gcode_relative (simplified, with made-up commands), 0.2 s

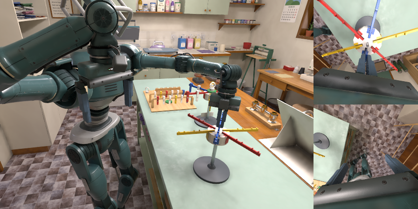R 331 -344 1291, -1 0 -100, -35 -94 0, 110. L 590 19 1110, 0 -14 -99, 100 -1 0, 5. Base. Camera 602 -693 1511, -34 83 -44, 92 39 3

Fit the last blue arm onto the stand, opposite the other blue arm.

T2 G91 G1 X-2.1 Y0.8 Z-0.2 A-0.1 B0.1 C0.0 S0.0
